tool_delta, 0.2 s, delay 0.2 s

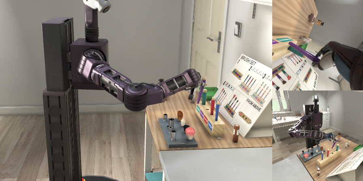R 312 466 1485, 79 37 49, -53 0 85, 6, tips 13 26 104, 13 52 105, 6 37 53, -8 36 47, -18 35 43. Base. Camera 637, 0 32 95, 100 -1 0

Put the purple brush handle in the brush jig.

R503457495500471500494t501511497i502489497m500500500r500500500l500499501 B500500500
